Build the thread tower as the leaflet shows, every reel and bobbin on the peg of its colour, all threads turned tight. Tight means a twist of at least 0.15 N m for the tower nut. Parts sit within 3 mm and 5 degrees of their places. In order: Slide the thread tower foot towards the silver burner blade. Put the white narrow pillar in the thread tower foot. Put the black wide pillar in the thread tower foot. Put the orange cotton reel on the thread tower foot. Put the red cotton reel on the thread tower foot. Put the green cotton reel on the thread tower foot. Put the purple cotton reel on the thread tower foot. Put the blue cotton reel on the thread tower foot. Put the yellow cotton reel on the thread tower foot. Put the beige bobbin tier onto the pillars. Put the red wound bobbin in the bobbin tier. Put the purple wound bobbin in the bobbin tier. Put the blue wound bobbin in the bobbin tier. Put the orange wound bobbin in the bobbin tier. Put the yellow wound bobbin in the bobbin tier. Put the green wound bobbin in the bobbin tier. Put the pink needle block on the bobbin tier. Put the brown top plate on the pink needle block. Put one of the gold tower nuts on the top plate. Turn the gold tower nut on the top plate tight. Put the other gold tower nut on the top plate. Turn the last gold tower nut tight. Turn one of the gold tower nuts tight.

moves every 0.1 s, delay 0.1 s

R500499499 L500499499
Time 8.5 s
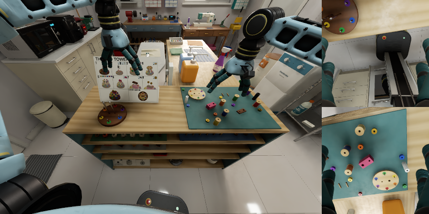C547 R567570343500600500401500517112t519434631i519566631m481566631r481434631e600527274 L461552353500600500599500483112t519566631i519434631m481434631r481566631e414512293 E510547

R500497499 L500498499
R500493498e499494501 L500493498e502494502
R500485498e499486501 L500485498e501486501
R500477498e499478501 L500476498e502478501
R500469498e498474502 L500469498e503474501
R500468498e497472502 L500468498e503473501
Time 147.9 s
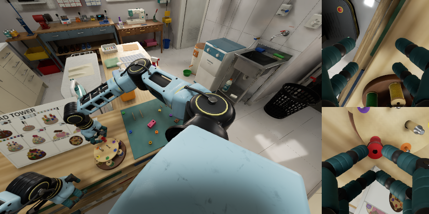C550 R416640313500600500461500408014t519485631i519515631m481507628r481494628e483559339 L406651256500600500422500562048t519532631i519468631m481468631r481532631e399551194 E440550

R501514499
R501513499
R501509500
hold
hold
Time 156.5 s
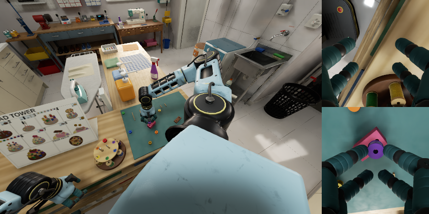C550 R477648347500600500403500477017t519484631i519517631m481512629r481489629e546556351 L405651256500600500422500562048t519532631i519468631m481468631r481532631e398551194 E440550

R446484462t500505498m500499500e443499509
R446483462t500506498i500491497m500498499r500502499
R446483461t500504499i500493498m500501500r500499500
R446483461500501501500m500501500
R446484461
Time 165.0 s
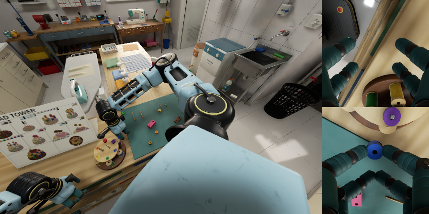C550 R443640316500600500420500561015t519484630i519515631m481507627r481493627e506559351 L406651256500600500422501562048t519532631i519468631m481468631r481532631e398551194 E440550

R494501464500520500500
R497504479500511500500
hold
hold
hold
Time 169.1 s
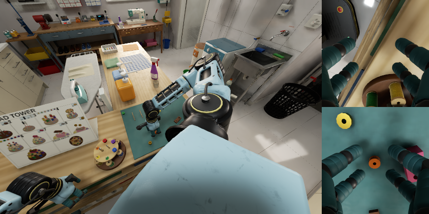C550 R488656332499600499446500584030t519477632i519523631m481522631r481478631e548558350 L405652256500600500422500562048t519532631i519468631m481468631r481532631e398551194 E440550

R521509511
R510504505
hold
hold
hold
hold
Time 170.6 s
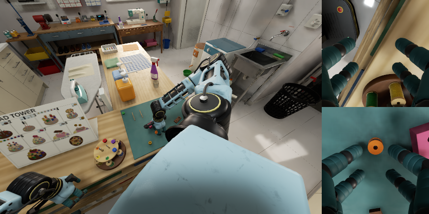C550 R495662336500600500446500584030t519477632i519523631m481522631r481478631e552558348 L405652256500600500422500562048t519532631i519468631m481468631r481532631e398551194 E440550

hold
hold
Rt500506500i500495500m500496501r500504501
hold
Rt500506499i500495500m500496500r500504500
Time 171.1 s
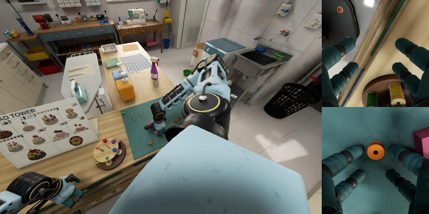C550 R495665336500600500446500584029t519478632i519522631m481522631r481478631e551559349 L406652256500600500422500562048t519532631i519468631m481468631r481532631e398551194 E440550

Rt500505500i500495500m500494500r500506500
Rt500503499i500497499m500497499r500503499
Rt500505498i500493497m500493497r500507497
Rt500507497i500489496m500490496r500510496
Ri500489496
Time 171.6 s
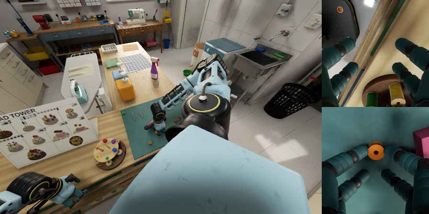C550 R495665336500600500446500584017t519484631i519517631m481515630r481485630e551559349 L405652256500600500422500562048t519532631i519468631m481468631r481532631e398551194 E440550

Rt500507498i500489496m500493498r500507498
Ri500488496
Rt500508498m500497499r500503499
hold
Rt500508497i500488496
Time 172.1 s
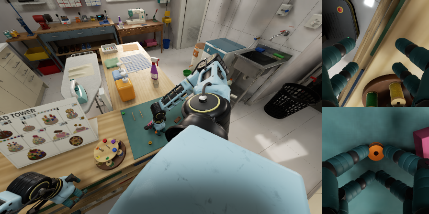C550 R495665336500600500446500584015t519485631i519516631m481507628r481493628e551559349 L405652256500600500422500562048t519532631i519468631m481468631r481532631e398551194 E440550

hold
Rt500507497
R498495498500499500500t500505498i500490497m500500501r500500501
R495486497500497500500t500503499i500493498m500503501r500496501
R483476493500490500500i500494498m500504501r500496501
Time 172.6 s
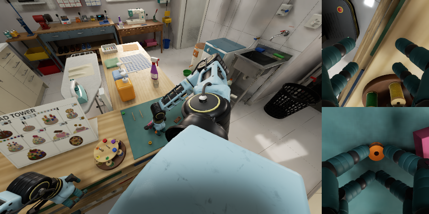C550 R495664336500600500446500584015t519486630i519517631m481507628r481493628e551559349 L405652256500600500422500562048t519532631i519468631m481468631r481532631e398551194 E440550

R466470486500481500500m500503501r500497501
R450467480500472500500e465503512
R440469477500467500500e451502515
R436470476500464500500
R436471476500464500500
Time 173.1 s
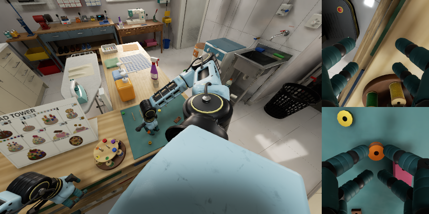C550 R481653331500600499425500567016t519485631i519517631m481510629r481489629e543559352 L405651256500600500422500562048t519532631i519468631m481468631r481532631e398551194 E440550

R436471475500464500500
R437471475500464501500
R436472475500463501500
R436472475500463501500
R436472475500463501500e436490486
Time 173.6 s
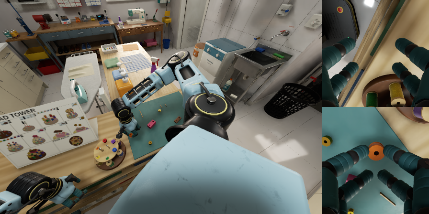C550 R455642321500600500402501521016t519485631i519517631m481511629r481489629e518558354 L406651256500600500422500562048t519532631i519468631m481468631r481532631e398551194 E440550

R436472474500464501500
R436473474500464501500t500504499i500492498m500499500r500502500
R435474474500463501500t500505499i500491497m500497499r500503499
R437485475500464501500t500506498i500489496m500496498r500504498
R440502477500466501500t500507497i500488496m500495498r500504498
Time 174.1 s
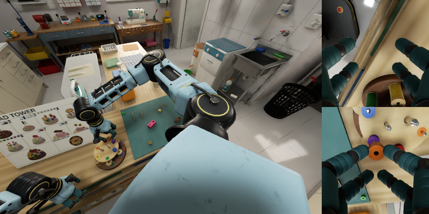C550 R428631311501600500405501469016t519485631i519517631m481510629r481490629e493555346 L406651256500600500422500562048t519532631i519468631m481468631r481532631e398551194 E440550

R452519481500472501500t500508497m500496498r500504498
R470530488500482501500t500509497i500487495m500496498r500504498
R486528494500491501500i500486495
R497519499m500496499r500504499
hold
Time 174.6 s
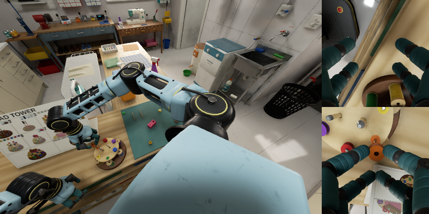C550 R410636304501600499422501438014t519486631i519517631m481506627r481493627e478560334 L406651256501600500422500562048t519532631i519468631m481468631r481532631e399551194 E440550

Rt500505499i500490497m500500501r500500501
Rt500503499i500494498m500504501r500496501
Rt500503499m500504501r500496501
hold
hold
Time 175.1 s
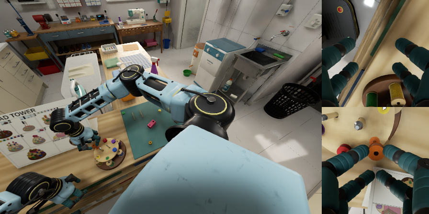C550 R410639304500600500422500437016t519485631i519517631m481509629r481491629e477561334 L406651256500600500422500562048t519532631i519468631m481468631r481532631e398551194 E440550

hold
R502500501
hold
hold
Rt500505499i500493498m500499500r500501500
hold
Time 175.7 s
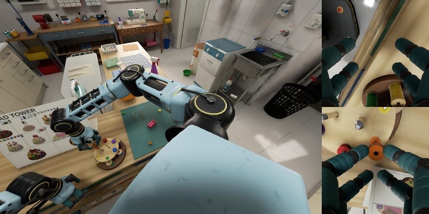C550 R410639305500600500422500437016t519485631i519517631m481510629r481489629e477561334 L406651256501600500422500562048t519532631i519468631m481468631r481532631e399551194 E440550

hold
R502504499
R503508499501500501500t500504498i500494498m500501500r500499500e498501498
R503512499
R502512499
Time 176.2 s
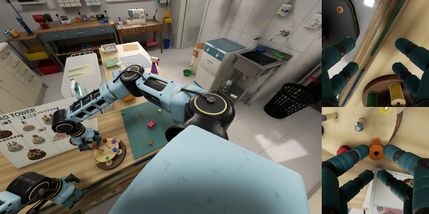C550 R410641305500600500422500437016t519485631i519517631m481510629r481490629e477562334 L406651256500600500422500562048t519532631i519468631m481468631r481532631e399551194 E440550

R502513500
R501513500
R501509500i500493498m500499500r500501500
Ri500492498
hold
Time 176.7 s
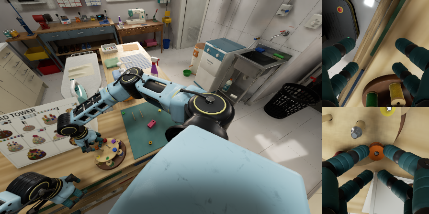C550 R410646305500600500422500437016t519485631i519517631m481510629r481490629e477563333 L406651256501600500422500562048t519532631i519468631m481468631r481532631e399551194 E440550

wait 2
Rt500502499i500496499
Rt500501500i500500499
Rt500498500i500502500m500502500r500498500
Rt500496500i500504500m500505500r500495500
Rt500492500i500507500m500510501r500490501
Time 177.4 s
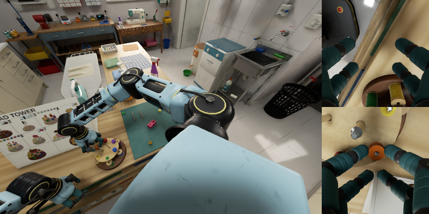C550 R410646305500600500422500437019t519484631i519519631m481510629r481489629e477564333 L406651256501600500422500562048t519532631i519468631m481468631r481532631e399551194 E440550

R501498499i500505500m500510501r500490501
R501490499t500496500i500502500m500508502r500492502
R503480501500499500500m500505501r500495501
R511471509500496500500m500503501
R522468518500493500500
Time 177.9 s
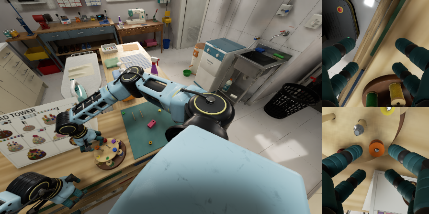C550 R411642305500600500422500437030t519477631i519523631m481521631r481479631e477563333 L406651256501600500422501562048t519532631i519468631m481468631r481532631e399551194 E440550

R535479530500489500500r500499500e532484529
R544492538500486500500m500501500e540488531
R550505544500484499500
R551511545500484499500
R552515545500484499500
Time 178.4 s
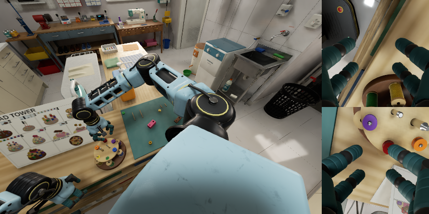C550 R425637318499600500434500425030t519477631i519523631m481523631r481478631e490557345 L406651256501600500422501562048t519532631i519468631m481468631r481532631e398551194 E440550

R551516544500484499500
R551516544500483499500
R551516544500483499500e548500511
R551515544500483500500e547498508
R551516544500484500500
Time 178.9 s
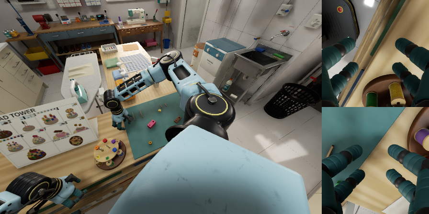C550 R445644337499600500454500411030t519477631i519523631m481523631r481477631e512558353 L406651256501600500422500562048t519532631i519468631m481468631r481532631e398551194 E440550

R551516544500484500500
R550515544501484499500
R550515544501484499500
R551515544501484499500
R550515544501484500500
